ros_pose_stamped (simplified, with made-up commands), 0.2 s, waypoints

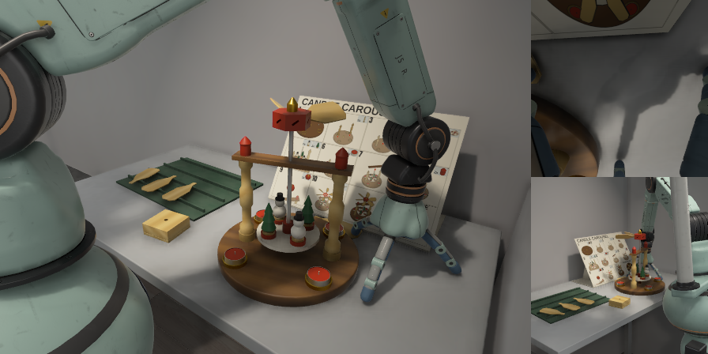R 393 -322 -1, -1 0 -100, -58 -81 1, 142, tips 0 -109 127, 95 55 129, -96 55 129. Base. Camera -150 -400 399, 77 50 -40, 55 -84 1
pose: {position: {x: 0.3931, y: -0.3221, z: -0.0014}, orientation: {x: 0.953, y: -0.304, z: -0.003, w: 0.004}}
gripper: {position: 0.1421}
thumb: {thumb_x: 0.0000, thumb_y: -0.1090, thumb_z: 0.1270}
index: {index_x: 0.0955, index_y: 0.0554, index_z: 0.1290}
middle: {middle_x: -0.0957, middle_y: 0.0550, middle_z: 0.1287}
base: {forward: 0.0000, left: 0.0000, turn_left: 0.000}

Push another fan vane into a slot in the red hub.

pose: {position: {x: 0.3892, y: -0.3303, z: -0.0024}, orientation: {x: 0.947, y: -0.321, z: -0.002, w: 0.010}}
index: {index_x: 0.0957, index_y: 0.0556, index_z: 0.1288}
middle: {middle_x: -0.0956, middle_y: 0.0556, middle_z: 0.1287}
base: {forward: 0.0001, left: 0.0000, turn_left: 0.000}
